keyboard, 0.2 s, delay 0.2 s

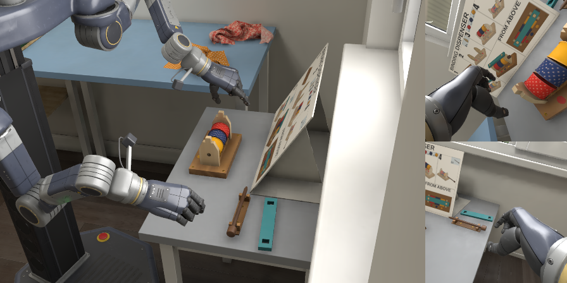R -94 767 836, 31 87 38, 93 -19 -31, 25, tips 15 19 124, 15 73 125, 6 43 74, -10 41 66, -21 40 59. L 19 767 1303, 26 92 30, -91 12 41, 55, tips 15 1 124, 15 -95 126, 6 -43 74, -10 -41 66, -21 -39 60. Base. Camera 895, -3 57 82, 100 5 0

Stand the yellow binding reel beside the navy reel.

R> d29 f22 w8 k4 q1 j2 x1 thumb 0 -1 0 index 0 2 0 L> d12 f22 w22 k4 e2
